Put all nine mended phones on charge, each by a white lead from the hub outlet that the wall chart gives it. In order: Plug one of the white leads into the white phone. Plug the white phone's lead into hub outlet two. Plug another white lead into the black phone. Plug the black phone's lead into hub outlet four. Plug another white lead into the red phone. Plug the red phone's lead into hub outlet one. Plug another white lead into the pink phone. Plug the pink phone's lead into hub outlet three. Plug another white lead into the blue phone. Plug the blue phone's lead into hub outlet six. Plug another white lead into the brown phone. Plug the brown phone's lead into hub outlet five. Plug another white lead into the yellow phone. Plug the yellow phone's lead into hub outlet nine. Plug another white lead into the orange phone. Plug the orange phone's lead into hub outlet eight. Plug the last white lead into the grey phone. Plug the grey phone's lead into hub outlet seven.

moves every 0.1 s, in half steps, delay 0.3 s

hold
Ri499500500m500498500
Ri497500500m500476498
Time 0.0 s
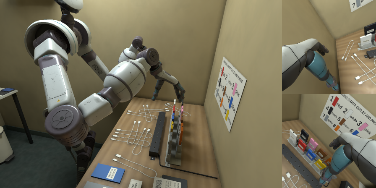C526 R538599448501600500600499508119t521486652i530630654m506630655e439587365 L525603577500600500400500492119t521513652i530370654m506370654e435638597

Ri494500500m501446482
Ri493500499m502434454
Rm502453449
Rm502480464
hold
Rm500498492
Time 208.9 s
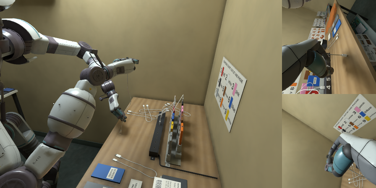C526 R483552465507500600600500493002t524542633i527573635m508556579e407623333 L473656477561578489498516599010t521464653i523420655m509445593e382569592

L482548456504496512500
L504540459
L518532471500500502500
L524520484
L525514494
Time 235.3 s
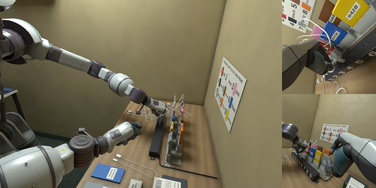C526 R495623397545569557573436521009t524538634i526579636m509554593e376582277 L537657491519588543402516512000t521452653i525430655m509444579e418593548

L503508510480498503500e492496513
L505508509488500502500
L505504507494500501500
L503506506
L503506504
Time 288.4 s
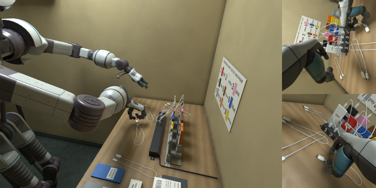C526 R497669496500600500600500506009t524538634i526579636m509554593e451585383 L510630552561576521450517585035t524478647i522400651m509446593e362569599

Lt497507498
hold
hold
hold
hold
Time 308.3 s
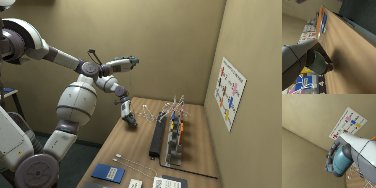C526 R488553476537493593593500463002t525542633i527573635m509556578e418618342 L493673484563576483519506598000t521454653i525432655m509446588e379598579

Lt500499500i500501500m500500502
Lt500501500i500499500
hold
Lt500501500i500499500
hold
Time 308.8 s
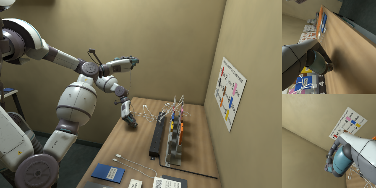C526 R488553476537493593593500463002t525542633i527573635m509556578e418618342 L493673484563576483519506598000t521455653i525431656m509446586e379598579

Lt500504500i499496500
Lt500506499i499493499m500500503
Lt501505500m500500505
Lt501502500m500500503
Lm500500503
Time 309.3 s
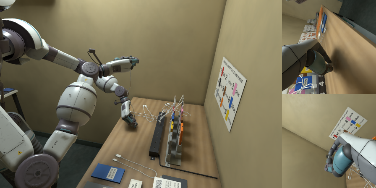C526 R488553476537493593593500463002t525542633i527573635m509556578e418618342 L493673484563576483519506598000t521458653i524428655m509446587e379598579

Lm500499502
hold
hold
hold
L496500503
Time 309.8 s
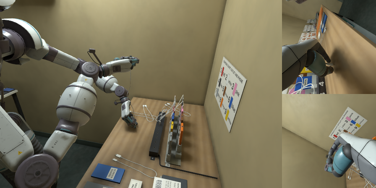C526 R488553476537493593593500463002t525542633i527573635m509556578e418618342 L493673484563576483519506598006t521461653i524423655m509446592e379598579

L494500503
L496500501
hold
hold
Lt500497500i500502500
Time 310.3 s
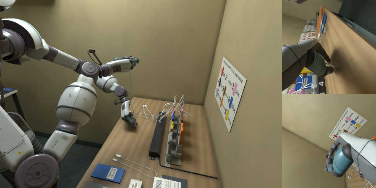C526 R488553476537493593593500463002t525542633i527573635m509556578e418618342 L492673485563576483519506598006t521461653i524423655m509445593e378598579

Lt500495500i500504500
hold
Lt500496500i501504500
Lt500496500i501504500
Lt500496500i501504500
Lt500496500i500504500
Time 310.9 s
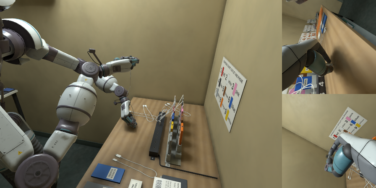C526 R488553476537493593593500463002t525542633i527573635m509556578e418618342 L492673484563576483519506598000t522456653i524426655m509445593e378598579

Lt500498499i500501499
Lt500495498i500505498m500500498
Lt501491497i502509497m500501496
Lt501491497i502510497
Lt501491497m500500496
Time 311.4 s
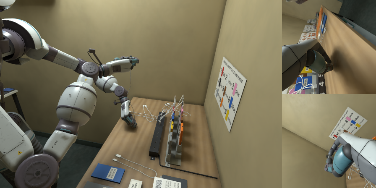C526 R488553476537493593593500463002t525542633i527573635m509556578e418618342 L492673484563576483519506598000t522453653i524429655m509445592e378598579

Lt501490497m500500496
Lm500500496
Lt501491497m500500496
hold
Lm500500496
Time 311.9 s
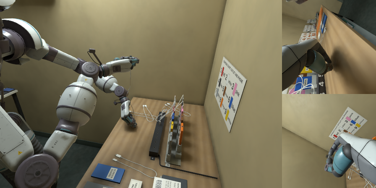C526 R488553476537493593593500463002t525542633i527573635m509556578e418618342 L492673484563576483519506598000t522452653i525430655m509446586e378598579

R502498502500502500500 L500496500500498500500t501488496i501512496m500500496
R505492503t500508497i502492496 L500484500500492500500m500499497
R509482507500504500500 L500468500498484500500
R516474512500508500500e524490529 L497450496496474503500t502487496m500499499e493476519
R520470513500510500500e530488538 L499440496496470503500e486482518
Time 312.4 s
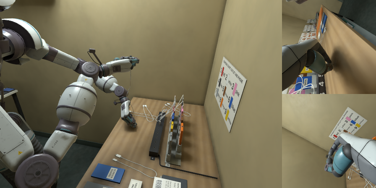C526 R488552476537493592593500463002t525542633i527573635m509556578e419618343 L492672484563576484517506598000t521452653i524430654m509446580e378597580

R524466511500510500500e530488538 L505436493496468501500e485500508
R529466506500510500500e527484534 L508440487494466501500
R531464504500510500500e527482530 L512442484494464503500
R540458496500510500500e530474526 L525440478494458503500
R555454488500510500500e535468517 L542438468494450503500
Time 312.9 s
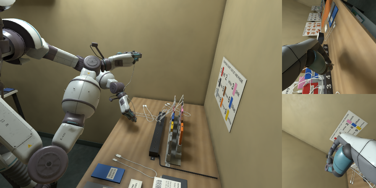C526 R494545479544492589590500456002t524542633i528573635m509556578e426615352 L493658484564577498492509599000t521452653i524430655m509444579e375595583

R567446476500510500500e538460509 L557436459494444501500
R576444467500510500500e535456503 L564440454494440501500
R576446465500510500500e532454499 L567442450494440503500
R576448465500508500500e530454498 L569444447496442503500
R579454462500508500500e526458496 L573454445496444503500
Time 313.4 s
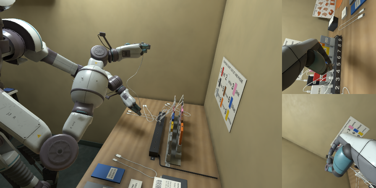C526 R508532475552492585585500448002t524542633i528573635m509556578e435606356 L503641477557579520450514585000t521452653i524430655m509444579e381616563

R585466459500508500500e521464493 L580464442496446503500
R590478455500508500500e517468489 L588476437496450503500
R596492450500508500500e512474488 L593488430496454501500
R594498452500508500500e511478490 L594498436498460500500
R587504459500506500500e510482497 L590506451500466502500
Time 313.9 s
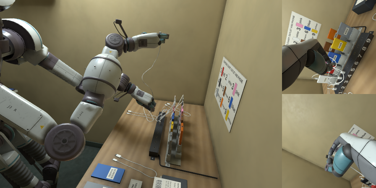C526 R531519465558492581581500442002t524542633i528573635m509556578e442594355 L523629464538583540413516547000t521452653i524430655m509444579e405623524

R571506472500504500500e508486501 L579510476500476500500
R552510484e507490505 L565516501500486498500
R536510497e505496507 L546516524500494500500
R525508502500502500500e503496510 L532510540500498500500
R519508503t502507498e503498510 L521504545
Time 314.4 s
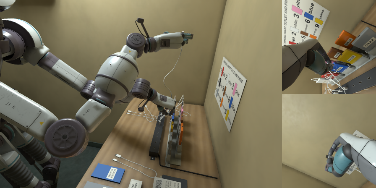C526 R554520454562492578578500438002t524542633i528573635m509556578e445590353 L546630453522585548403515517000t521452653i524430655m509444579e421614498

R514506502 L512500541
R512506500 L506498529t501487496i502513496
R508502499 L507496519
L503498510
hold
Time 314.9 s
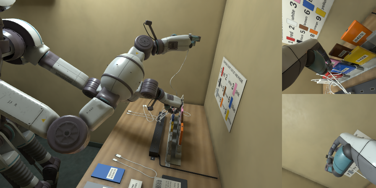C526 R560522455562493578578500437002t524542633i528573635m509556578e445589356 L553631464520585548402515515000t521452653i524430655m509444579e423612502

hold
hold
hold
hold
L500502500
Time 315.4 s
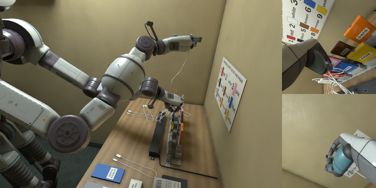C526 R561522455562492578578500437002t524542633i528573635m509556578e445589356 L554631466521585548402515515000t521452653i524431655m509444579e423612503

L498504498498498500500
L495508495494496501500
L495510493494496501500
L497510494496496501500
L500508500496496501500
L503506506496498501500
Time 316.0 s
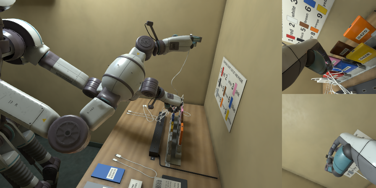C526 R561522455563492578578500437002t524542633i528573635m509556578e445589356 L553632465520586546402515513000t521452653i524431655m509444579e422613502

L505506507496500501500
L505506505
L503504504
L503502504
L501504504502500500500
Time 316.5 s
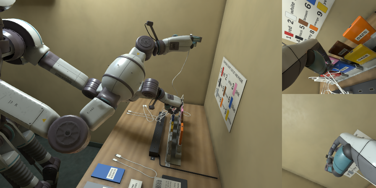C526 R561522455562492578578500437002t524542633i528573635m509556578e445589356 L553634465518588544402515510000t521452653i524431655m509444579e422613502

L501504504506500499500
L500506498516500496500
L497508492525500494500
L496510488527500492500t502486495i503514495
R502500500 L497510490523500493500
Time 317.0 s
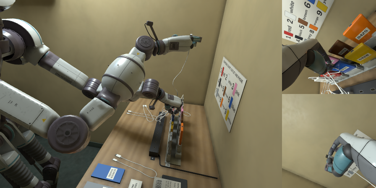C526 R561522455563492578578500437002t524542633i528573635m509556578e445589356 L554634466519586547402516511000t521452653i524430655m509444579e422613502

L497510494514500496500
Rt502508497 L500506500506500499500
hold
hold
hold
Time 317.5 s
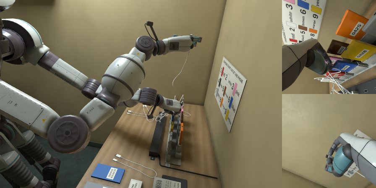C526 R561522455563492578578500437002t524542633i528573635m509556578e445589356 L553635464523575561403519514000t520451652i526430655m509444579e422613499

hold
hold
hold
hold
L496506503497502492500t503486495i502516494
